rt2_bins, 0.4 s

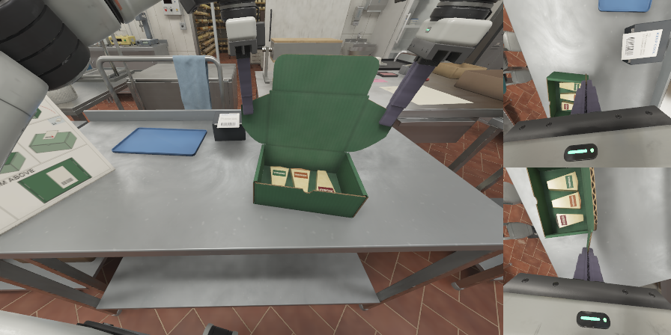R 561 -200 1008, 1 8 -100, 98 -22 -1, 2. L 547 116 1010, 2 -8 -100, 95 30 -1, 2. Base. Head 13 41. Camera 152 18 1172, 73 16 -66, 22 -98 0

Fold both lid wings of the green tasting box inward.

0 108 141 125 137 115 5 254 111 115 125 120 115 246 255 128 128 128 128 128
